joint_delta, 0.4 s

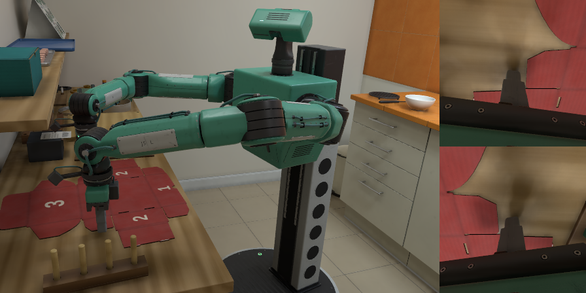R joints 91 33 -90 82 -89 90 -133, 679 -186 23, 0 1 -100, 3 -100 -1, 0. L joints 105 25 -117 67 111 -78 18, 736 203 24, -1 0 -100, -31 -95 0, 0. Torso joints 524. Base. Camera 916 1039 538, -48 -80 -34, -86 50 4

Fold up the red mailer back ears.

R488496495488492490487500 L486501500497493510504500 B500500500
